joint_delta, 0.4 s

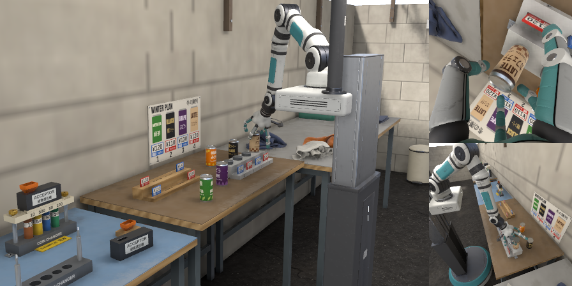R joints 35 52 117 -10 -29 -86, 542 -316 159, 56 -30 -77, 48 88 1, 71, tips 0 -45 147, 101 -33 138, 26 35 147, -25 35 146, -101 -33 139. Torso joints 913. Base. Camera -679 1888 656, 54 -81 -21, -83 -56 0

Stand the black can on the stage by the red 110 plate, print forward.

R422461524781468406506t500498500i511496492m502503500r498503500l489497492 B500500500
